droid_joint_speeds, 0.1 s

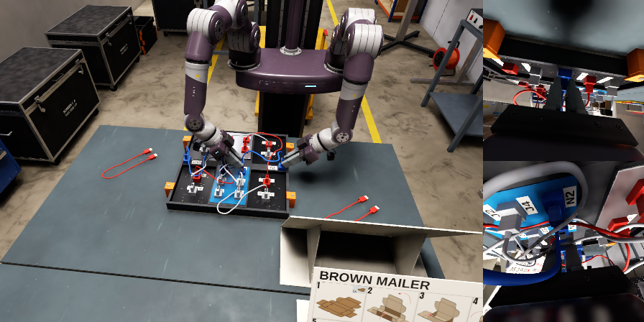R joints 20 42 34 86 -125 -47 22, 425 -180 99, 2 63 -77, -100 2 -1, 14. L joints -6 54 20 104 -88 -46 3, 390 -11 82, -3 -72 -69, 100 -4 1, 14. Torso joints 777. Base. Camera 1189 -114 837, -72 -5 -69, -7 100 0

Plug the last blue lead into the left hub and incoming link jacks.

[-0.02, 0.03, 0.02, -0.02, 0.04, 0.03, -0.04, 0.99, 0.00, 0.00, 0.00, 0.00, 0.00, 0.00, 0.00, 1.00, 0.000, 0.000, 0.000, 0.00]
